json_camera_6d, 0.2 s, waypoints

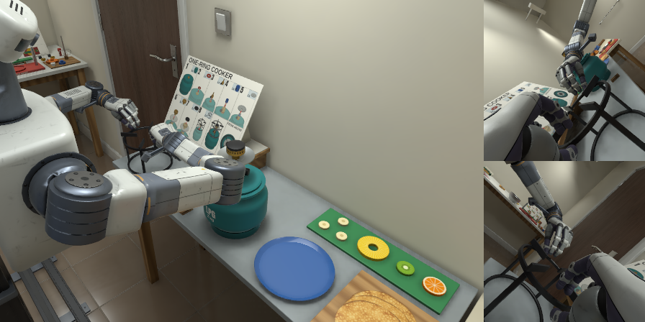R -300 -61 1320, -22 35 91, -49 -85 21, 26, tips 15 26 124, 24 67 125, 6 67 125, -10 40 67, -21 39 60. L -427 -138 1432, 58 76 28, -61 18 77, 23, tips 15 -29 124, 24 -67 125, 6 -67 125, -10 -40 65, -21 -39 59. Base. Camera 820, 2 -83 -56
{"right": {"position": [-0.300, -0.061, 1.320], "rotation": [-0.846, 0.399, -0.354, -0.486, -0.849, 0.205], "gripper": 0.026, "thumb": [0.015, 0.026, 0.124], "index": [0.024, 0.067, 0.125], "middle": [0.006, 0.067, 0.125], "ring": [-0.010, 0.040, 0.067], "little": [-0.021, 0.039, 0.060]}, "left": {"position": [-0.427, -0.138, 1.432], "rotation": [-0.540, 0.624, -0.565, -0.608, 0.176, 0.774], "gripper": 0.023, "thumb": [0.015, -0.029, 0.124], "index": [0.024, -0.067, 0.125], "middle": [0.006, -0.067, 0.125], "ring": [-0.010, -0.040, 0.065], "little": [-0.021, -0.039, 0.059]}, "base": [0.000, 0.000, 0.000]}

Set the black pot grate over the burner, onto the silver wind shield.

{"right": {"position": [-0.305, -0.055, 1.335], "rotation": [-0.849, 0.398, -0.347, -0.482, -0.853, 0.202], "gripper": 0.026, "thumb": [0.015, 0.026, 0.124], "index": [0.024, 0.067, 0.125], "middle": [0.006, 0.068, 0.125], "ring": [-0.010, 0.040, 0.067], "little": [-0.021, 0.039, 0.060]}, "left": {"position": [-0.416, -0.125, 1.435], "rotation": [-0.539, 0.624, -0.565, -0.608, 0.176, 0.774], "gripper": 0.026, "thumb": [0.015, -0.026, 0.124], "index": [0.024, -0.067, 0.125], "middle": [0.006, -0.067, 0.125], "ring": [-0.010, -0.040, 0.066], "little": [-0.021, -0.039, 0.060]}, "base": [0.000, 0.000, 0.000]}
